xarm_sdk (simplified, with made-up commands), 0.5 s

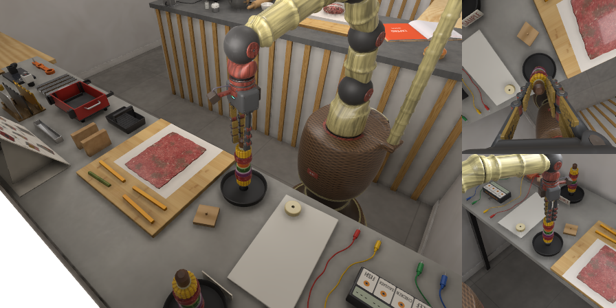R 620 4 227, 0 1 -100, -20 -98 -1, 35. Base. Camera 1024 493 759, -43 -59 -68, -78 62 -4
arm.set_servo_cartesian([619.6, 4.4, 227.2, -179.6, -0.1, -11.7])
arm.set_gripper_position(222)
base.move(0.0, 0.0, 0.0)

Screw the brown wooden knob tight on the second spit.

arm.set_servo_cartesian([619.5, 4.3, 227.1, -179.6, -0.1, -11.7])
arm.set_gripper_position(0)
base.move(-0.1, 0.0, 0.0)
